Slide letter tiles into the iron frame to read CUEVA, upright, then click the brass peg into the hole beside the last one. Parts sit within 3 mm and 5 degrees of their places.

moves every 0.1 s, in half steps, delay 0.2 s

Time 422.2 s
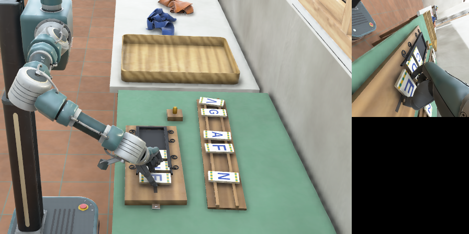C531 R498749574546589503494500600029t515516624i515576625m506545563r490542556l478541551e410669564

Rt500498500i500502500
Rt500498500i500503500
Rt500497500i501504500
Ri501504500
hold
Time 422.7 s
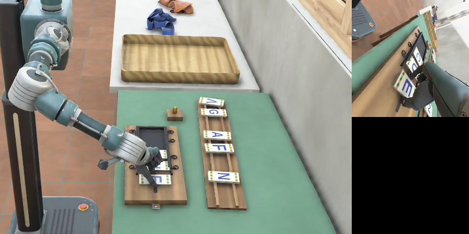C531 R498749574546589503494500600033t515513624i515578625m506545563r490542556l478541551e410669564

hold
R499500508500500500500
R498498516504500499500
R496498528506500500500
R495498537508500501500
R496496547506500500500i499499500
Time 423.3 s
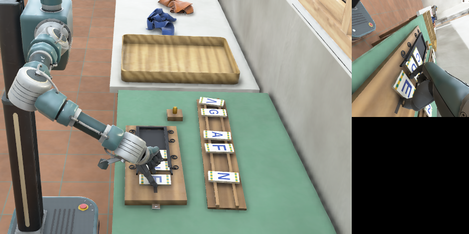C531 R498749575546589503495500600037t515511624i516581625m506545563r490542556l478541551e410669564

R496498554t501501500
R495498556t501502500
R496498552
R496498545
R498498535i501502501
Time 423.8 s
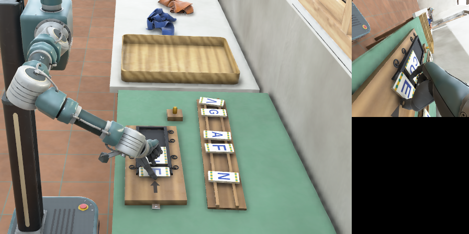C531 R497748586546589507495495600037t515510624i515580625m506545563r490542556l478541551e408668564

R498498523
hold
R498500506i500502500
Rt499500500
hold
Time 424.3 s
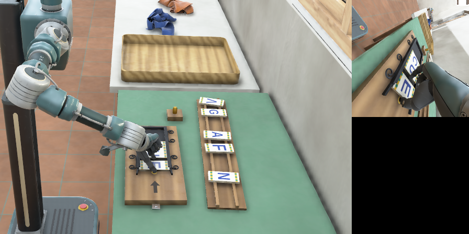C531 R497748594546589507495495600036t516511624i516580626m506545563r490542556l478541551e408668564

hold
R499478502t500498500i500505500m500499505r500498503l500499503
R501454504500502500500m500498507r500498506
R508430513500510500500i500503500m500498508r500500505l501497504e477488500
R519424530501520504500i500499500m500500506r500500503l501499504
R541440557500532506500m500501504r500500502l501499504
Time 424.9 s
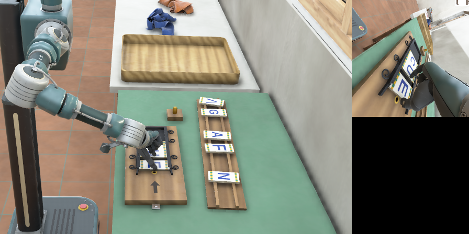C531 R497744595546589507495494600039t515510624i515584626m506543567r490540559l478541553e407667564

R556464582500542511500r500500502
R561482590502546511500m500500502r500500502l500500502
R559492585505548510500m500500501r500500502
R554496581505548510500l500500501
R551496578507550511500r500500502
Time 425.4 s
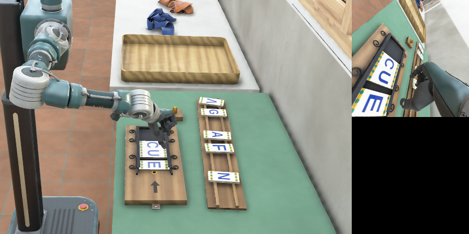C531 R507732609539592495523496597039t515509624i515584626m506544574r490541564l479539558e411669564

R551496578507552511500
R551498578507556509500
R550496580509558510500
R546496578512560508500
R542496579512560508500
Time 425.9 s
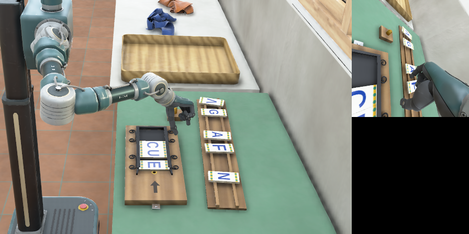C531 R520733628524596485563496577039t515509624i515584626m506543574r490541566l479539559e429684568

R536498577513560507500
R534498576513558507500
R531498573513558505500
R527498573514558503500
R523498572515560501500e566528577
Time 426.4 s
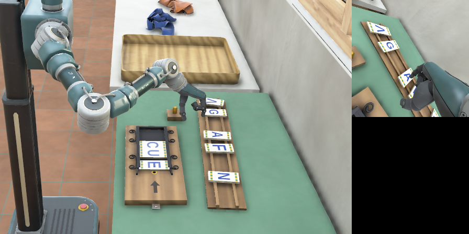C531 R531733647508599486594497535039t515509624i515584626m506543574r490541566l479539559e452698583

R521498571515558499500e561522579
R517498570515558499500
R516500569516558497500
R514500569517558495500
R512498568515558495500
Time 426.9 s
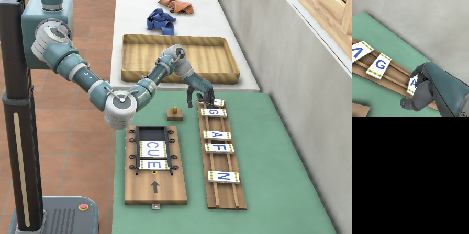C531 R537733666502600497598497483039t515509624i515584626m506543574r490541566l479539559e469705604

R508498567513558494500
R507498568513558492500e530508596
R505500568512558490500e524504594
R505500568510558489500e530474583
R505502568510556489500e539434569
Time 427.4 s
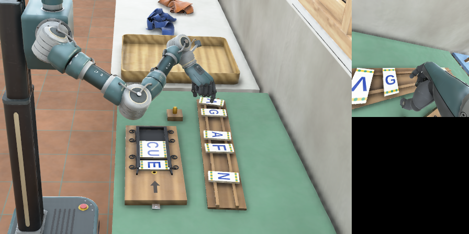C531 R541733681506600506580499440039t515509624i515584626m506543574r490541566l479539559e479710628

R507498564509556486500e542406566
R506498561507558486500e532410577
R506498561507560486500e518428593
R505500563505558485500e505442606
R506504561505556485500e493458614
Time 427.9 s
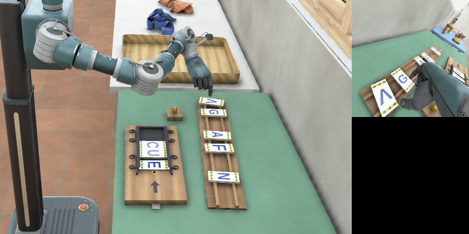C531 R544733700522597507535499406039t515509624i515584626m506543574r490541566l479539559e487695648

R503512550504552484500e483472607
R502520535502544488500e476492596
R500516517501526492500e483500560
Re492504523
hold
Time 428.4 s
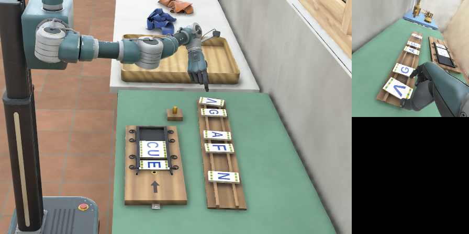C531 R546736713534594496488500401039t515509624i515584626m506543574r490541566l479539559e485685675

hold
hold
hold
hold
R496498499
hold
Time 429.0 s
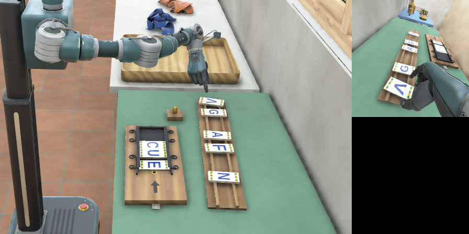C531 R546737713536593494484500401039t515509624i515584626m506543574r490541566l479539559e484685677

hold
hold
R506510494
R517524487500502500500
R523538483500504500500
R522546487500504500500
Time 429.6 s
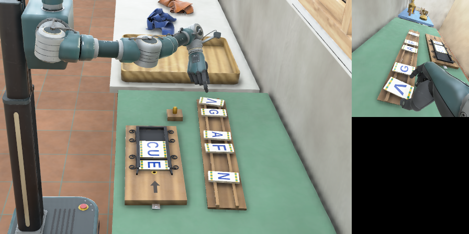C531 R546737713536593494484500401039t515509624i515584626m506543574r490541566l479539559e484686677

R514548490
R504546495500502500500
R499536497
R496526499
R498512499
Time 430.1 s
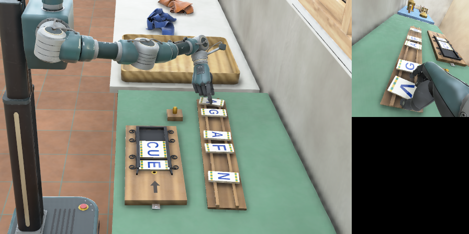C531 R551749710535594493481500402039t515509624i515584626m506543574r490541566l479539559e481691682

hold
hold
hold
hold
hold
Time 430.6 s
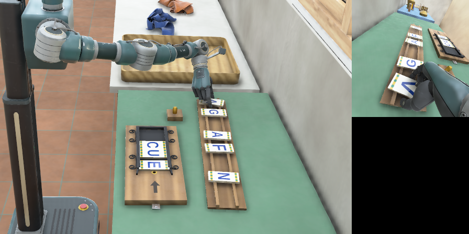C531 R551753710535593493480500402039t515509624i515584626m506543574r490541566l479539559e480692684

R494498498
hold
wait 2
R498502499
R501504498
hold
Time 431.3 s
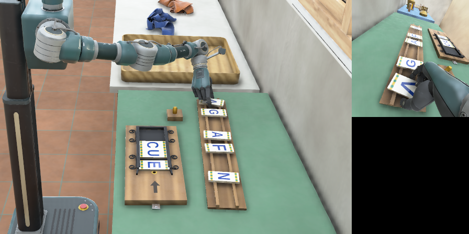C531 R551753710535593493480500402039t515509624i515584626m506543574r490541566l479539559e480692683

hold
hold
R496498499t500503500i500498500
Rt500508500i500493500
Rt500501500i500499500
Rt500505500i500495500m500500499r500500499l500500499
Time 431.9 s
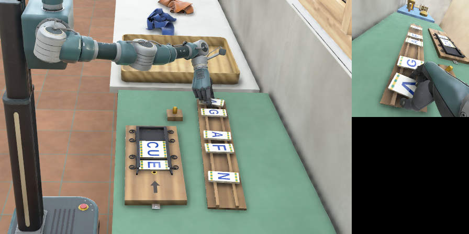C531 R552754710535593493480500402037t515511624i515582626m506543574r490541566l479539559e480693685

Rt500501500i500498500m500500501r500499500l500500501
Rt500504500i500495500m500500501
Rt500501500i500498500
Rt500506499i500493499m500500498r500500499l500500499
Rt501512499i501488498m500500497r500500497l501500497
Rt501514498i501485497m500500497
R496496499m500500497r500500497l501501497
R496480499t501515497i502485497m500500497r500500497
R496462499500498500500m500500497l501500498
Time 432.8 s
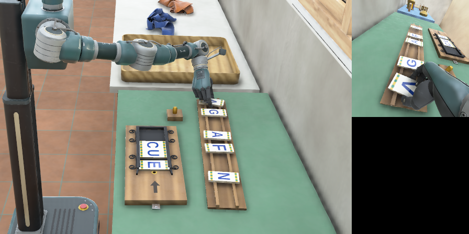C531 R552754710535593493480500402029t515516624i515576625m506544572r491540563l479539557e480693684

R495444496500484500500m500500497r500500497l500500498
R494434494500468500500e538468418
R490438475498458499500m500500497r499500497l500500498
R481448457498456499500
R476460443499454502500m500500497r500501498l500501498
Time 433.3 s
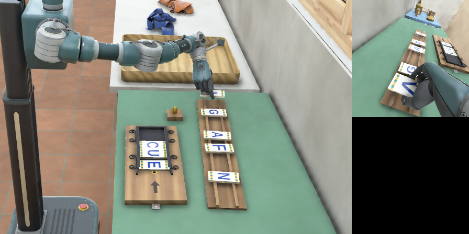C531 R551742709536593499495500400028t515516624i516576625m506544567r491540560l479540554e485688674

R471474428499448502500
R465488413499442502500e490484337
R460498403499438502500m500501498r499501499l500501499e473482331
R460500403499436502500e455482335
R460500405499436502500e436486339
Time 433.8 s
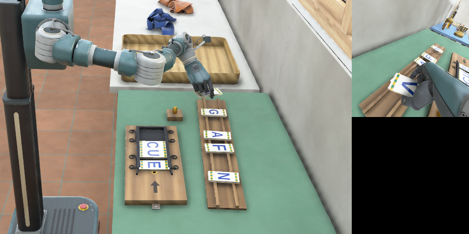C531 R545734691533593514540500408028t515516624i516576625m506544564r491541557l479541552e488683637

R462500406497438501500r500502499e421482346
R462500406497438501500e405484356
R462498404500438500500e392486370
R462498404500438500500e379486380
R463502402497438501500
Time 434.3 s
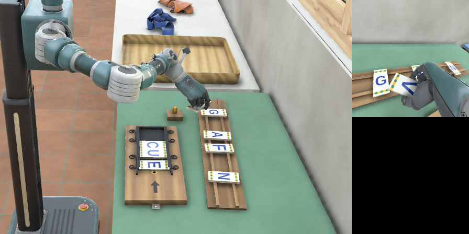C531 R535734667520594529583500444029t515516624i516576625m506545562r490543556l478541551e472678597

R464502404497438501500
R466500405499438502500
R468498412499442502500e414484456
R471498422498448499500
R472500429498452499500
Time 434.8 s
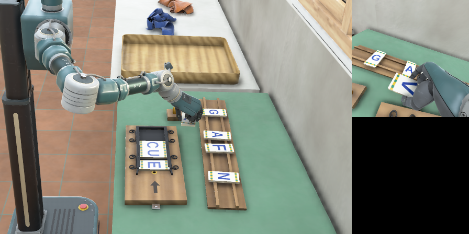C531 R525735642501593536600501495029t515516624i516576625m506545562r490543556l478541551e442675573

R472502429498452499500
R472500429499450502500
R468500423499446502500
R466500418499440502500
R462500410499436502500
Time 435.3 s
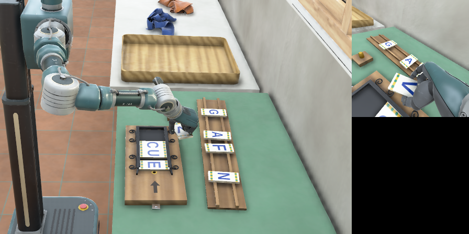C531 R519735624488593533594501533029t515516624i516576625m506545562r490543556l478541551e429674567

R462498410500436500500
R461496412500436500500
R461498412499436502500
R461498412499436504500e550500516
R461500412497436503500
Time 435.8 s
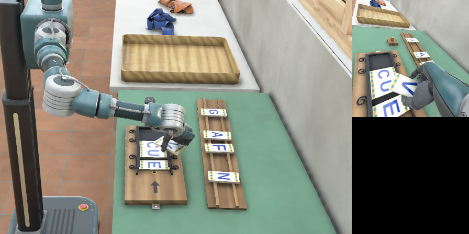C531 R508734599472593522560499580029t515516624i516576625m506545562r490543556l478541551e430675568

R464510417497436501500
R467530427497436501500
R475548451499446504500
R485558476497458503500
R492552493497474503500
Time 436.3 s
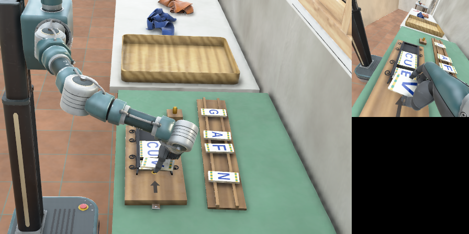C531 R500737578466594506515499599029t515516624i516576625m506545562r490543556l478541551e442676572

R496538501497488501500
R495520502
R497508503
Rt502516498i501486498
hold
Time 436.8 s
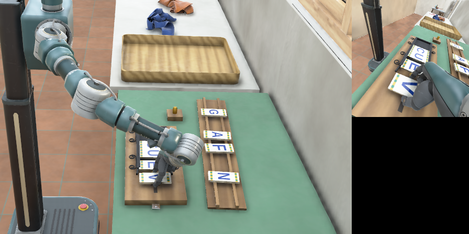C531 R499749574464593498494500600029t515516624i516576625m506545562r490543556l478541551e449681577

hold
hold
hold
R498496506
hold
hold
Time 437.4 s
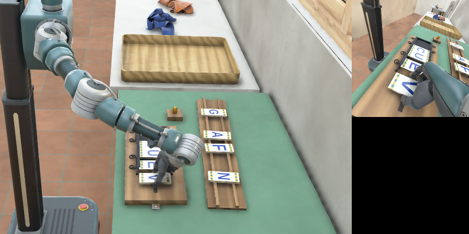C531 R499749574464593498494500600029t516517624i515577625m506545562r490543556l478541551e449681577

R497498503
hold
Rt501509499i501489499
Rt500502500i500498500
Rt500499500i500501500
Rt500499500i500501500
Rt500498500i500502500
Rt500498500i500502500
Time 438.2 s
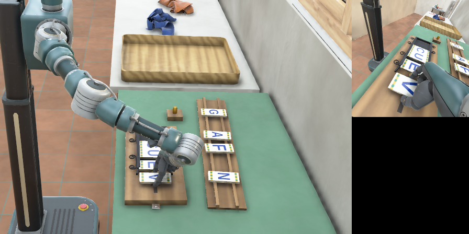C531 R499749574464593498494500600031t516515624i515578626m506545562r490543556l478541551e449681577

Rt500497500i500503500m500500501r500500501l500500501
Rm500499506r500500503
Rm500500507r500499503l501498505
Rm500500506r500498507l500499503
R498498506m500500506r500499504l501497504
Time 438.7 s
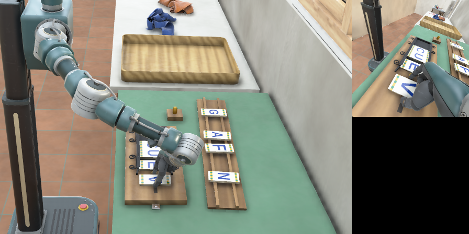C531 R499749574464593498494500600035t516512624i515581626m506544566r490543558l478541552e449681577

R495500513503500499500r500501504l501498503
R494500523506500500500m500500503r500500502l501499503
R494498534508500501500r500500502e502498501
R496496545508500501500t499501500m500500501
R496498554r500499501l500501501
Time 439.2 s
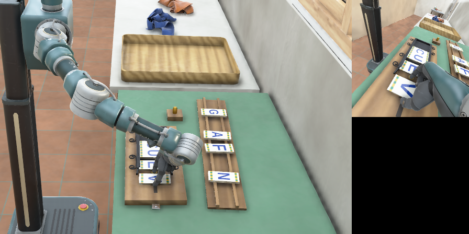C531 R498749577464593500494497600037t516511624i515581626m506544573r490541564l479538558e448681576

R495498556
R493500555t499502500r500499501
R495500549
R495500538501500498500
R497500527t499502500i499503499
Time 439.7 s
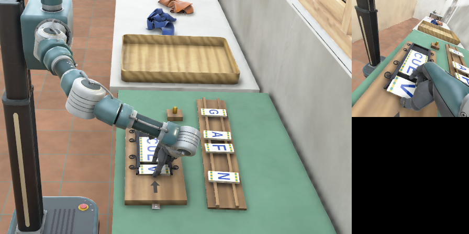C531 R498749590464593503494495600035t515511624i515580626m506544574r490540566l479539559e446680575

R497500514
R497500508
Ri499503500
hold
hold
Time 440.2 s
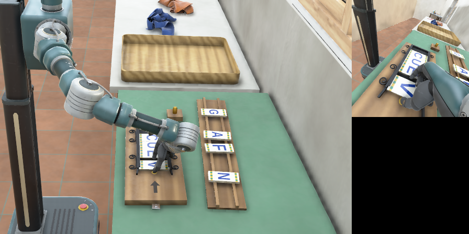C531 R498749595464593503494495600035t515512624i515581625m506544574r490540566l479539559e445680574

R497478501t500499500i500504501
R501454504499502497500t500498500i500505501
R508428513500502487500i500502500
R520420526500502477500i500499500
R545436548500502470500e495478496
R565462568499504468500t500499500e517482506
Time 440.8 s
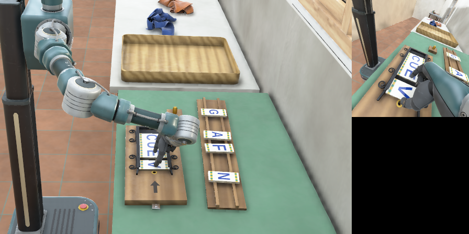C531 R499741596467594503495495600038t514511624i515585626m506544574r490540566l479539559e442678573

R580484580499504468500
R580494580499504468500
R577498581499502466500
R577496581499504466500
R577498581499504466500
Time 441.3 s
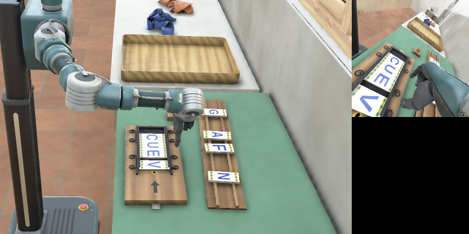C531 R516732612494600503497497600039t515510625i515584626m506544574r490540566l479539559e445674574

R579500581499504466500
R579500583498502465500e544504531
R577500581498502465500e544502533
R571506574499502468500e543508534
R562514565500504470500e534510529
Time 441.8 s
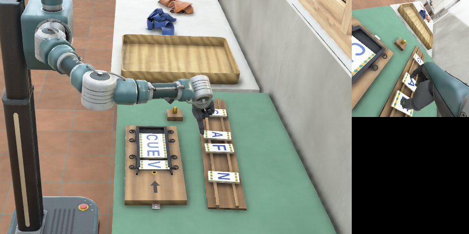C531 R538732632522597501499499600039t515510625i515584626m506544574r490540566l479539559e455675581

R543524545500504477500e522514521
R522530527498502482500
R507522511
hold
hold
